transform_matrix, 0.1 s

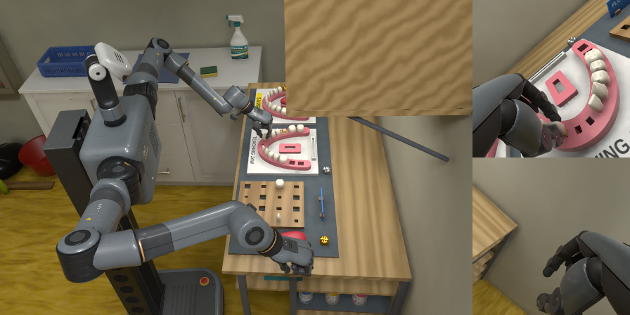R 539 -429 330, 0 -1 -100, 100 -1 0, 13, tips 17 26 123, 25 66 125, 6 44 75, -13 40 67. L 499 379 78, 5 -2 -100, -98 17 -5, 1, tips 16 -34 123, 24 -58 125, 6 -45 63, -14 -43 57. Camera 473 -1008 1270, -6 73 -69, 100 -1 -9
right matrix: 0.006 1.000 -0.003 0.539 1.000 -0.006 -0.007 -0.429 -0.007 -0.003 -1.000 0.330; gripper: 0.013; thumb: 0.017 0.026 0.123; index: 0.025 0.066 0.125; middle: 0.006 0.044 0.075; ring: -0.013 0.040 0.067
left matrix: -0.173 -0.984 0.048 0.499 -0.985 0.172 -0.025 0.379 0.016 -0.051 -0.999 0.078; gripper: 0.001; thumb: 0.016 -0.034 0.123; index: 0.024 -0.058 0.125; middle: 0.006 -0.045 0.063; ring: -0.014 -0.043 0.057

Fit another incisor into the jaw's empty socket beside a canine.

right matrix: 0.006 1.000 -0.005 0.540 1.000 -0.006 -0.009 -0.429 -0.009 -0.005 -1.000 0.330; thumb: 0.017 0.025 0.123; index: 0.025 0.067 0.125; middle: 0.006 0.043 0.074
left matrix: -0.168 -0.985 0.048 0.498 -0.986 0.167 -0.024 0.380 0.016 -0.051 -0.999 0.067; gripper: 0.000; thumb: 0.021 -0.049 0.118; index: 0.023 -0.043 0.119; middle: 0.006 -0.044 0.064; ring: -0.013 -0.043 0.057
